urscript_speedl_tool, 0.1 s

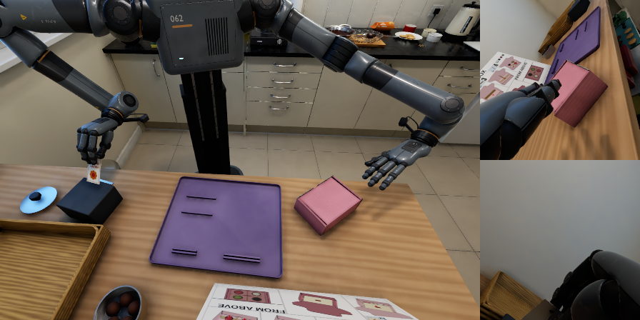R -435 465 445, -17 69 -70, -16 -72 -67, 0, tips 17 40 123, 24 55 124, 6 52 125, -13 42 60. L 460 542 429, -7 96 -27, 88 19 43, 28, tips 58 -103 74, 33 -142 96, 6 -153 101, -22 -144 97. Camera 1481, 0 73 69, 100 1 0

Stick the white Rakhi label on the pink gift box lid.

speedl(in_tool([0.210, 0.035, 0.036, -0.25, 0.34, -0.41]), a=5) # right
rq_move(254) # right
set_thumb([0.000, 0.000, 0.000]) # right
set_index([0.000, 0.000, 0.000]) # right
set_middle([0.000, 0.000, 0.000]) # right
set_ring([0.000, 0.000, 0.000]) # right
speedl(in_tool([0.000, 0.000, 0.000, 0.00, 0.00, 0.00]), a=5) # left
rq_move(181) # left
set_thumb([0.000, 0.000, 0.000]) # left
set_index([0.000, 0.000, 0.000]) # left
set_middle([0.000, 0.000, 0.000]) # left
set_ring([0.000, 0.000, 0.000]) # left
